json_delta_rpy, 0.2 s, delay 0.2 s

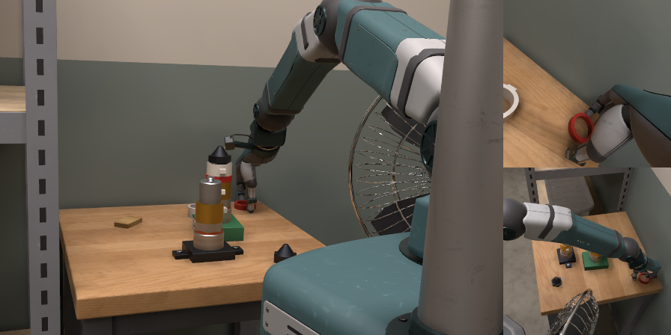R 784 -205 15, 0 0 -100, 96 -29 0, 38, tips 15 10 125, 15 82 126, 6 43 74. Camera -292 488 334, 82 -54 -19, -54 -84 5

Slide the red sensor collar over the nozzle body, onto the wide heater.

{"arm": {"grip": 0.13, "thumb": {"thumb_x": -0.1, "thumb_y": -1.2, "thumb_z": -0.4}, "index": {"index_x": -0.1, "index_y": 1.3, "index_z": -0.3}}}
